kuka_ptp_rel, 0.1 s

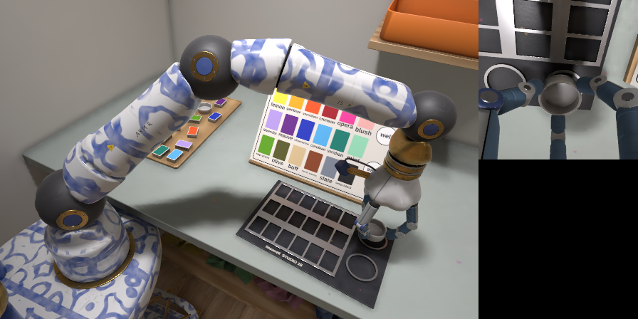R joints 46 45 -41 66 28 79 -49, 272 -523 49, 0 0 -100, 82 -58 0, 43, tips 0 -27 147, 27 15 148, -27 15 148. Torso joints 372. Base. Camera -199 -407 540, 72 26 -64, 37 -93 4

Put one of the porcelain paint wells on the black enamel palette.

PTP_REL {A1 0.12, A2 0.15, A3 0.05, A4 -0.25, A5 0.03, A6 0.07, A7 0.03}
GRIP(28.6)
